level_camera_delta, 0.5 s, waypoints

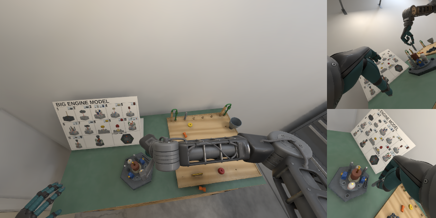R -65 549 191, 0 100 0, -61 0 79, 3, tips 15 32 124, 16 55 125, 7 45 63, -10 43 55. L -390 571 16, 34 64 68, -27 76 -58, 96, tips 15 12 123, 21 -106 124, 4 -106 125, -13 -107 122. Base. Camera 720, 0 78 62, 100 0 0

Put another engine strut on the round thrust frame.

R471545470500502500497t501510497i501490496m500500501r500500500 L500500500 B500500500
